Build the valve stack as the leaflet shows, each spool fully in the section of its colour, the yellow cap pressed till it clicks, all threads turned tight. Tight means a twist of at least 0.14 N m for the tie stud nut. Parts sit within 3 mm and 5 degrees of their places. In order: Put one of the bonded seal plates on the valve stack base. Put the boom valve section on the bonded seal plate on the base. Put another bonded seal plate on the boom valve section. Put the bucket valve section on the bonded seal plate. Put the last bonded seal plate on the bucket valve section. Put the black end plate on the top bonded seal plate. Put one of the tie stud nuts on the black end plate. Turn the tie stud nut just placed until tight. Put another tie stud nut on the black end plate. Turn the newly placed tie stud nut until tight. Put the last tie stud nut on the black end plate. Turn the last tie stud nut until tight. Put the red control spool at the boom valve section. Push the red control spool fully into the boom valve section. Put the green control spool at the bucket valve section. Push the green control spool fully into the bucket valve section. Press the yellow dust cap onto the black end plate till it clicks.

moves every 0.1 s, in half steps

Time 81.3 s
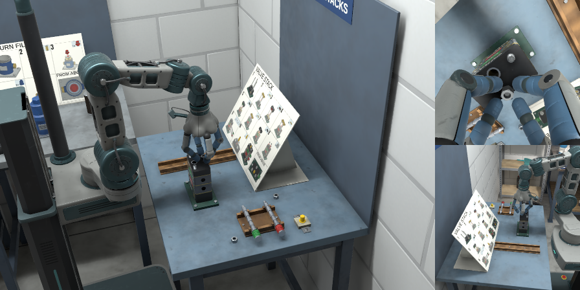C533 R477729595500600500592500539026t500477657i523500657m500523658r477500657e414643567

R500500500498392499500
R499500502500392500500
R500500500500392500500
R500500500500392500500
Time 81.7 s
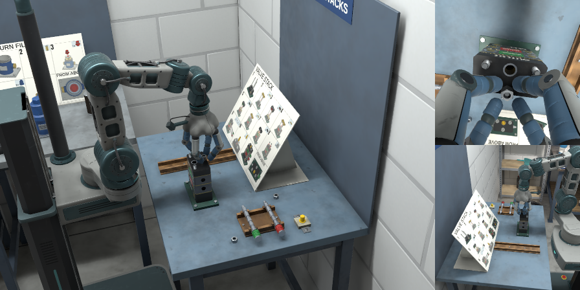C533 R477729595500600500537500593026t500477657i523500657m500523658r477500657e414643567

R500500500500390500500
R500500500500390500500
R500500500500392500500
R500500500498392499500t500505500i495500500m500495500r504500500
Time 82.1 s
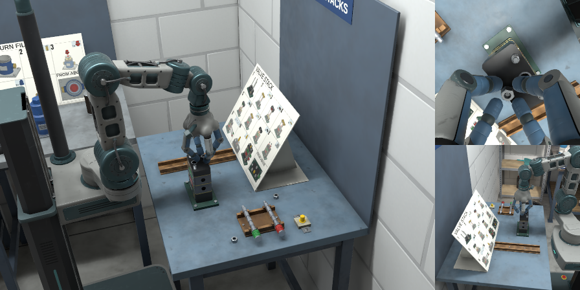C533 R477729595500600500450499587026t500477657i523500657m500523658r477500657e414643567

R500500500501390498500
R500500500500398500500t500505500m500495500
R500500500500436500500t500505500i495500500m500495500r504500500
R499500502500476500500t500500499i495500500m500494500r504500501
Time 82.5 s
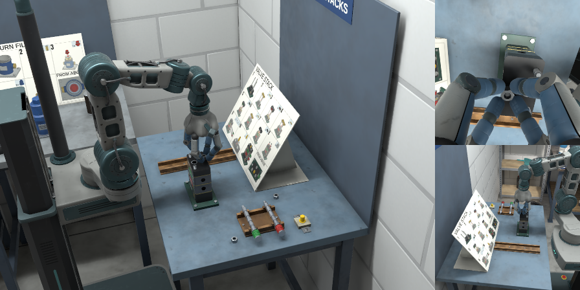C533 R477730595500600500407500537016t500483658i518500657m500518658r481500657e414643567

Rt500499500i501500500m500499500r504500501
R500500500i501500499m500500499r502500500
R502500501500508500500t500508497i491500495m500490495r508500495
R500500500500544500500t500512495i483500492m500482491r514500492
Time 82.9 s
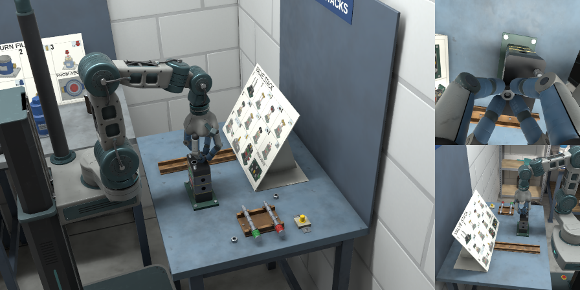C533 R477729595500600500407500537015t500483657i518500657m500517658r484500658e414643567

R500500500500586500500t500512494i482500491m500481490r515500491
R500498500500606500500i483500491m500481490r516500491
R500498500500610500500t500513494i481500490m500479489r518500490
R500498500500612500500t500514493i479500489m500477487r520500489
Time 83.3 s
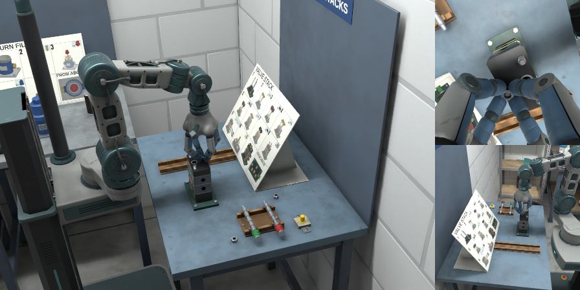C533 R477730595500600500452500588013t500484657i516500657m500516658r484500657e414643568

R500498500500612500500t500515492i478500488m500476486r521500488e503498495
R500500500500610500500
R500500500500610500500r520500488
R500500500499612502500
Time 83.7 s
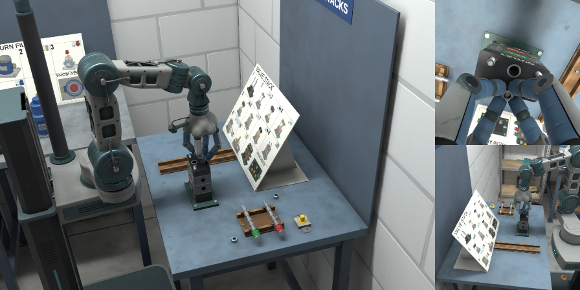C533 R477730595500600500531500595012t500484657i516500657m500515658r485500657e414642567

R500498500500612500500
R500498500501610498500
R500500500500610500500
R500500500500612500500
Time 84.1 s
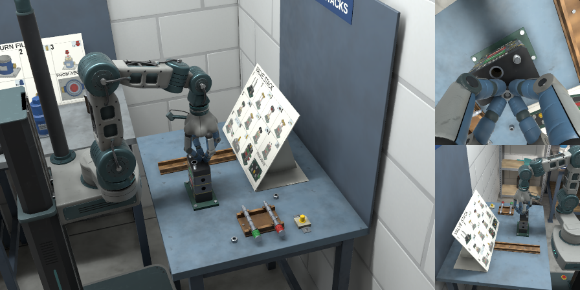C533 R477730595500600500585500552012t500484657i516500657m500515658r484500657e414642567

R500498500500612500500
R500498500500610500500
R500500500502610501500
R500500500500612500500
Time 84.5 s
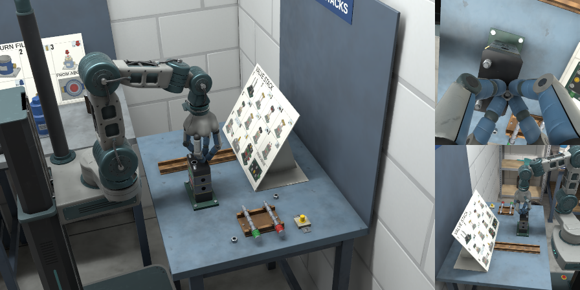C533 R477730595500600500594500465012t500484657i516500657m500515658r484500657e414642567

R500498500500612500500
R499498502500610500500
R499500502500610500500
R500500500500610500500
